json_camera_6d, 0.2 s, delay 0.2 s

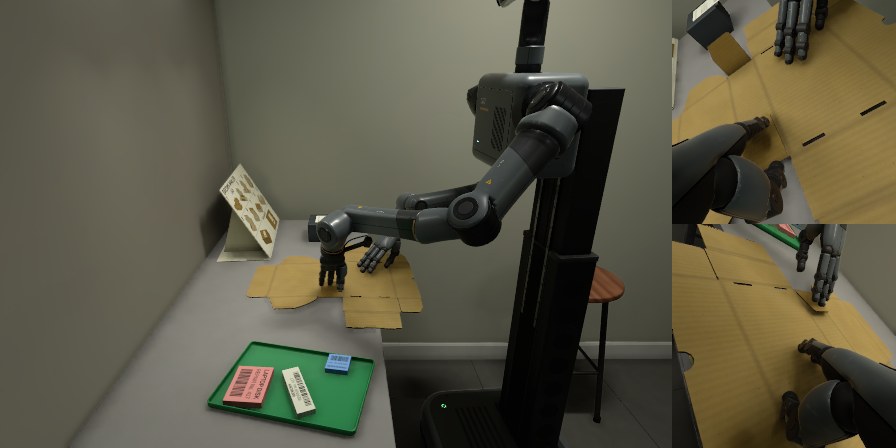R 184 142 1438, 9 91 40, -84 28 -47, 65, tips 22 66 108, 33 143 96, 6 152 102, -22 146 95. L 9 201 1185, 7 100 4, 14 3 -99, 62, tips 25 -71 103, 34 -145 95, 6 -155 99, -22 -144 97. Base. Camera 1462, -2 -94 -35
{"right": {"position": [0.184, 0.142, 1.438], "rotation": [0.539, 0.296, -0.789, -0.838, 0.284, -0.466], "gripper": 0.065, "thumb": [0.022, 0.066, 0.108], "index": [0.033, 0.143, 0.096], "middle": [0.006, 0.152, 0.102], "ring": [-0.022, 0.146, 0.095]}, "left": {"position": [0.009, 0.201, 1.185], "rotation": [0.988, -0.073, 0.138, 0.140, 0.025, -0.990], "gripper": 0.062, "thumb": [0.025, -0.071, 0.103], "index": [0.034, -0.145, 0.095], "middle": [0.006, -0.155, 0.099], "ring": [-0.022, -0.144, 0.097]}, "base": [0.000, 0.000, 0.000]}

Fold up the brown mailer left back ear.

{"right": {"position": [0.183, 0.148, 1.445], "rotation": [0.525, 0.300, -0.797, -0.843, 0.317, -0.435], "gripper": 0.065, "thumb": [0.021, 0.064, 0.110], "index": [0.033, 0.142, 0.097], "middle": [0.006, 0.149, 0.106], "ring": [-0.022, 0.147, 0.094]}, "left": {"position": [0.026, 0.192, 1.171], "rotation": [0.987, -0.087, 0.136, 0.144, 0.087, -0.986], "gripper": 0.065, "thumb": [0.025, -0.071, 0.103], "index": [0.033, -0.145, 0.094], "middle": [0.006, -0.160, 0.092], "ring": [-0.022, -0.144, 0.096]}, "base": [0.000, 0.000, 0.000]}
